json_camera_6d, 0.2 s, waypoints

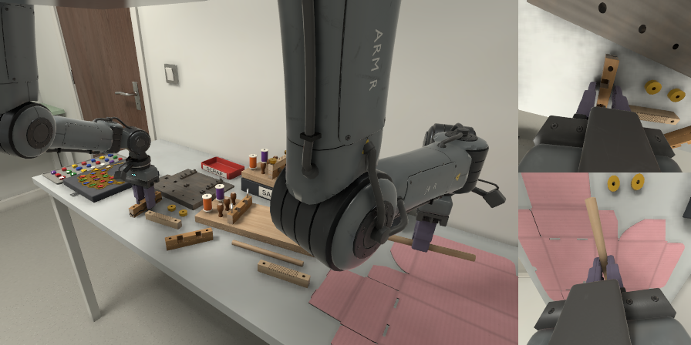R 330 141 603, -1 91 42, 42 -38 82, 13. L -361 95 939, -1 91 42, 91 18 -38, 32. Base. Camera 503, 1 -91 -42
{"right": {"position": [0.330, 0.141, 0.603], "rotation": [-0.906, -0.181, 0.383, 0.424, -0.376, 0.824], "gripper": 0.013}, "left": {"position": [-0.361, 0.095, 0.939], "rotation": [0.420, -0.375, 0.826, 0.907, 0.181, -0.379], "gripper": 0.032}, "base": [0.000, 0.000, 0.000]}

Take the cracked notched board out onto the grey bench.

{"right": {"position": [0.330, 0.141, 0.602], "rotation": [-0.906, -0.182, 0.383, 0.424, -0.377, 0.824], "gripper": 0.000}, "left": {"position": [-0.360, 0.084, 0.934], "rotation": [0.420, -0.375, 0.826, 0.907, 0.181, -0.379], "gripper": 0.032}, "base": [0.000, 0.000, 0.000]}
